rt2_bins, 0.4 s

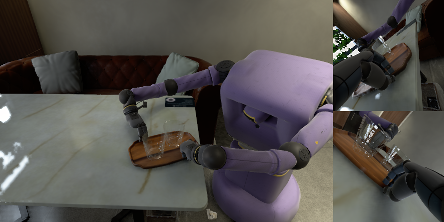R 725 -280 17, 11 32 -94, 30 89 34, 0, tips 15 33 104, 26 48 105, 7 48 105. L 664 -71 17, -8 -33 -94, 20 92 -34, 0, tips 19 -33 104, 26 -48 105, 7 -48 105. Camera 1122 317 596, -57 -63 -53, -74 68 -1

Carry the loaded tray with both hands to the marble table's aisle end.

0 128 128 143 128 128 128 255 128 128 128 128 128 128 128 128 128 128 128 143 128 128 128 255 128 128 128 128 128 128 128 128 128
